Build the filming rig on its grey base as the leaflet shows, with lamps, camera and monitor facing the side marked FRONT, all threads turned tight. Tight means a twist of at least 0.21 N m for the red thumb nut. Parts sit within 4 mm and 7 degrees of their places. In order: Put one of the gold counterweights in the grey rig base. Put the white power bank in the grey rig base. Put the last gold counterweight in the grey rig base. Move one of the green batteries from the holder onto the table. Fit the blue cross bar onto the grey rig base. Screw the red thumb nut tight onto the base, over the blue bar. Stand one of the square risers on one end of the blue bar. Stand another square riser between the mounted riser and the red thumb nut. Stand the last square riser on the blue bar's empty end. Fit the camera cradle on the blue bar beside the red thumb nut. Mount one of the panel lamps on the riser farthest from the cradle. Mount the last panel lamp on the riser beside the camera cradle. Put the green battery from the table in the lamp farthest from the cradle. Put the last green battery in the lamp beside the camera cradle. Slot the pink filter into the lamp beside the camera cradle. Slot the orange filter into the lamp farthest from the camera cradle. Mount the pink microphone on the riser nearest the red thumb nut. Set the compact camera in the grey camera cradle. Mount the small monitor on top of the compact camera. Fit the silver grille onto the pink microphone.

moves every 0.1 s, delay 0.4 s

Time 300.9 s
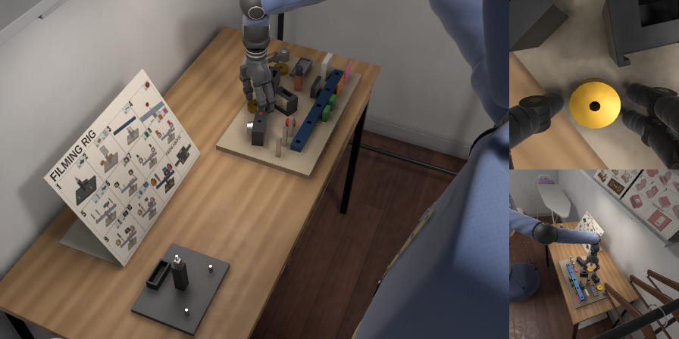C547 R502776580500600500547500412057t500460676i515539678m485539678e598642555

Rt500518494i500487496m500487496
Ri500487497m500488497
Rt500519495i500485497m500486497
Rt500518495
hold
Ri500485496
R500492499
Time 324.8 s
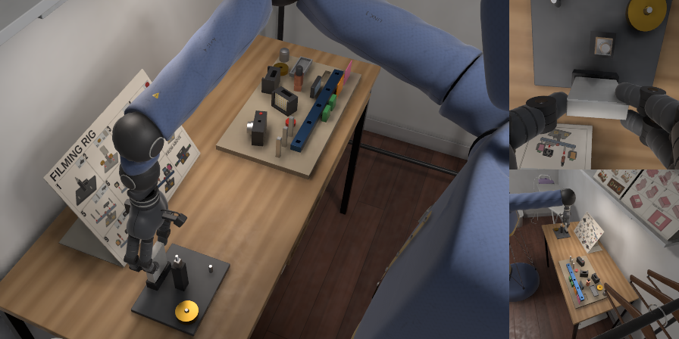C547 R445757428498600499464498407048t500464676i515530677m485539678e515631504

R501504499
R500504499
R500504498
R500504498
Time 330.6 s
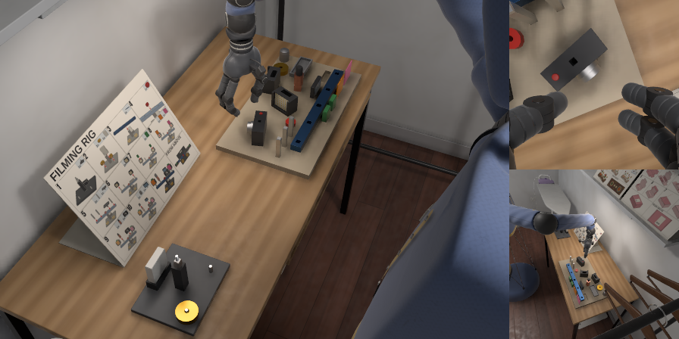C547 R495751557502600496420499440053t500461676i515537678m485537678e598629553

R519498548500508499500
R520499548501507499500
R520499549501506499500e495506500
R519499548501506500500e491506500
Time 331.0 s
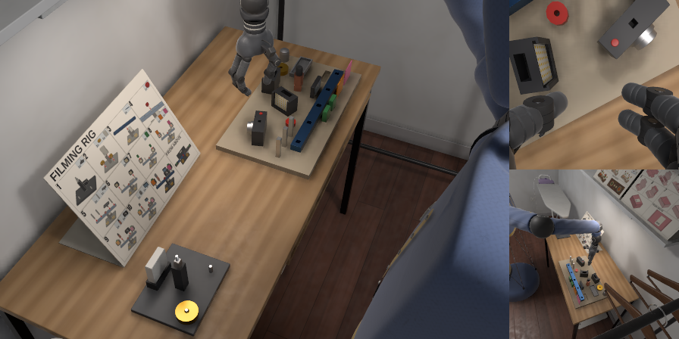C547 R505751582502600494413499451053t500461676i515537678m485537678e602630554

R519500548501505500500
R520505547501504499500
R519512544501503499500
R514522536501502500500
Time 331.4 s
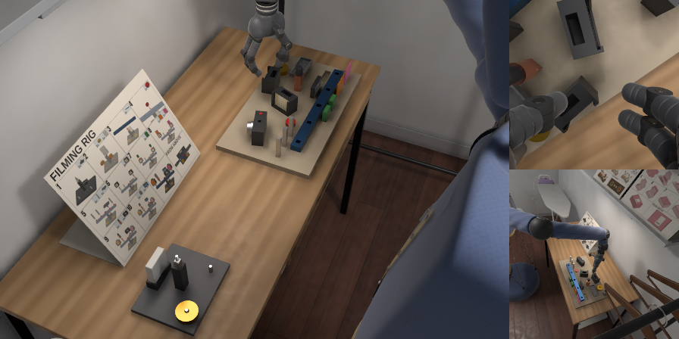C547 R513751601502600493409499459053t500461676i515537678m485537678e602632554

R511529527
R507526514
R502518503
R500508498
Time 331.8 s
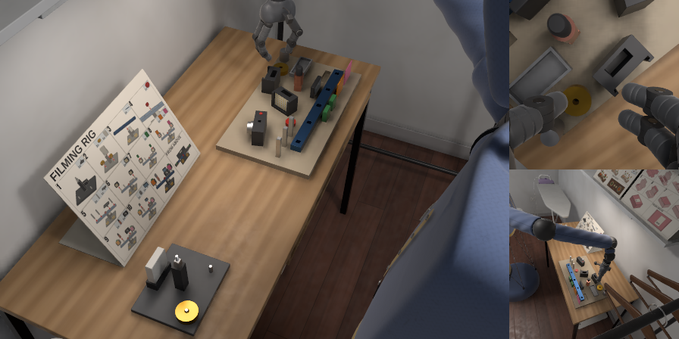C547 R521755622502600492407499464053t500461676i515537678m485537678e595639554

hold
hold
hold
R500499498
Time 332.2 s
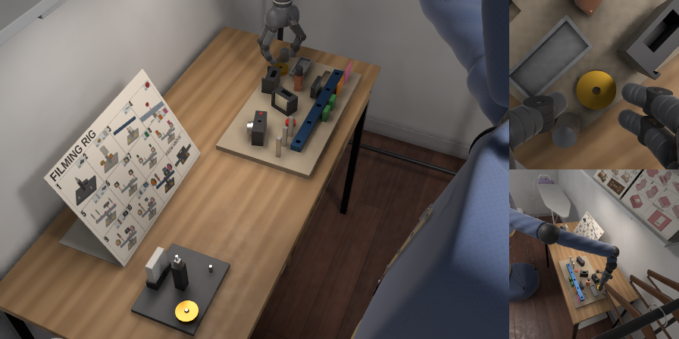C547 R523766628502600493407499464053t500461676i515537678m485537678e592646554

R500501498
R500503497500499500500
R501504497500498500500
R501503498e490505498
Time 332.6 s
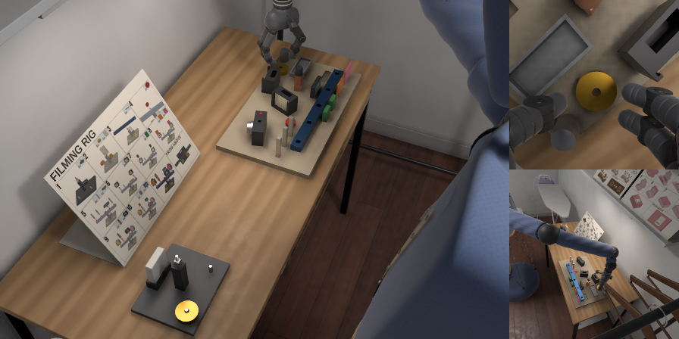C547 R523766628502600493407500464053t500461676i515537678m485537678e593646554

R501503498
R500502497501499500500
R501503497
R501502498
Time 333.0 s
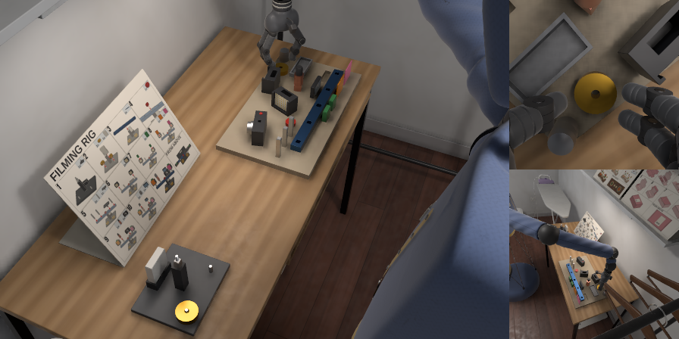C547 R523769628502600493407500463053t500461676i515537678m485537678e592646554

R500503498
R500503498500499500500
R500503498
R501503498
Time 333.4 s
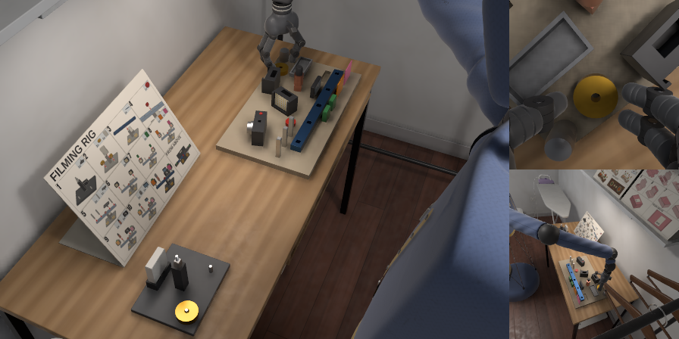C547 R523771627502600494408500462053t500461676i515537678m485537678e592647554

R501503498
R501503498
R501503497500499500500
hold
